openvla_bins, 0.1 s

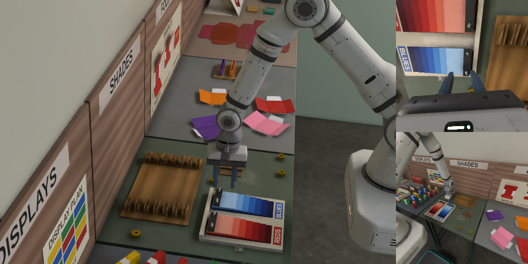R 76 148 1718, -6 86 51, -100 -7 1, 40. Base. Camera 1067, 5 -86 -51

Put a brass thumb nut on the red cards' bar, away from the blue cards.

139 120 138 129 117 121 92 128 128 128
